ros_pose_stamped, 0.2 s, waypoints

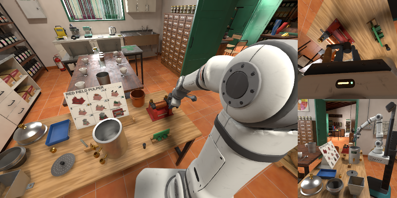R 492 18 236, 30 14 -94, -94 20 -27, 25. Base. Camera 7 152 719, 75 2 -66, 2 -100 0
pose: {position: {x: 0.4920, y: 0.0175, z: 0.2360}, orientation: {x: -0.632, y: 0.757, z: -0.042, w: 0.162}}
gripper: {position: 0.0254}
base: {forward: 0.0000, left: 0.0000, turn_left: 0.000}

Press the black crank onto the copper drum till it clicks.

pose: {position: {x: 0.5282, y: -0.0146, z: 0.2264}, orientation: {x: -0.557, y: 0.803, z: -0.006, w: 0.213}}
gripper: {position: 0.0003}
base: {forward: -0.0001, left: 0.0000, turn_left: 0.000}
